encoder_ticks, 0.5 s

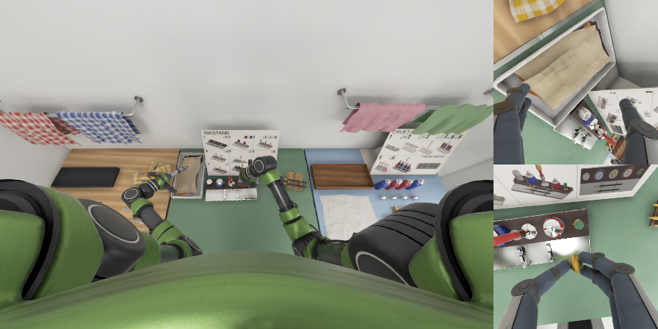R joints -25 -4 105 34 -84 116, 403 -13 136, 0 -5 -100, 0 -100 5, 12, tips 0 -16 145, 12 13 146, -12 12 147. L joints 51 -7 93 74 -87 83, 435 369 127, 47 -31 -83, 64 -53 56, 126, tips 0 75 145, 12 -74 147, -12 -74 147. Torso joints 773. Base. Head 0 63. Camera 96 1 959, 46 0 -89, 0 -100 0
1768,1999,3237,2430,1096,3367,12,0,-16,145,12,13,146,-12,12,147,2632,1964,3102,2893,1056,2994,126,0,75,145,12,-74,147,-12,-74,147,773,0,0,2048,2049,2761

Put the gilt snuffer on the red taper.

1672,2123,3141,2401,1124,3461,0,0,-13,144,12,9,145,-12,9,145,2632,1964,3102,2894,1055,2993,126,0,75,145,12,-73,146,-12,-74,147,773,0,0,2048,2049,2761
